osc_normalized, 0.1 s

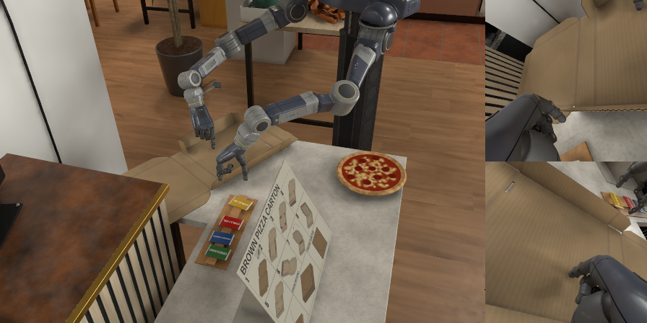R 607 -138 24, -6 -16 -99, 23 96 -17, 72, tips 15 -13 123, 15 104 124, 6 44 74, -10 40 66, -21 39 59. L 717 168 72, 10 24 -97, -63 77 12, 49, tips 15 -3 125, 15 -91 126, 6 -44 74, -10 -41 66, -21 -39 60. Base. Camera 1433 1201 1121, -47 -63 -62, -78 63 -5

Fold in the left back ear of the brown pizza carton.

[0.000, 0.000, 0.000, 0.000, 0.000, 0.000, -0.41, 0.004, 0.009, -0.003, 0.000, 0.000, 0.000, 0.000, 0.000, 0.000, 0.000, 0.000, 0.000, 0.000, 0.000, 0.000, 0.006, -0.011, -0.055, 0.006, -0.002, -0.005, -0.04, 0.000, 0.000, 0.000, 0.000, 0.000, 0.000, 0.000, 0.000, 0.000, 0.000, 0.000, 0.000, 0.000, 0.000, 0.000, 0.000, 0.000, 0.000]
